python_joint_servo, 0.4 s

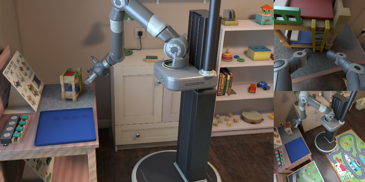R joints 31 46 -21 125 130 52 -81, 504 -401 100, 66 -32 -68, -40 -91 3, 34, tips 0 -30 175, 30 107 170, 0 28 178, -30 107 170. Torso joints 773. Base. Camera 735 1561 933, -25 -87 -42, -96 28 1
arm.servo_j([0.539, 0.811, -0.360, 2.187, 2.273, 0.914, -1.421])
arm.gripper.move(0.034)
arm.move_thumb(0.000, -0.030, 0.175)
arm.move_index(0.030, 0.107, 0.170)
arm.move_middle(0.000, 0.028, 0.178)
arm.move_ring(-0.030, 0.107, 0.170)
torso.move(0.773)
base.move(0.000, 0.000, 0.000)

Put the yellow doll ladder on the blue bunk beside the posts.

arm.servo_j([0.542, 0.806, -0.360, 2.187, 2.264, 0.911, -1.415])
arm.gripper.move(0.038)
arm.move_thumb(0.000, -0.035, 0.176)
arm.move_index(0.030, 0.124, 0.158)
arm.move_middle(0.000, 0.033, 0.178)
arm.move_ring(-0.030, 0.124, 0.158)
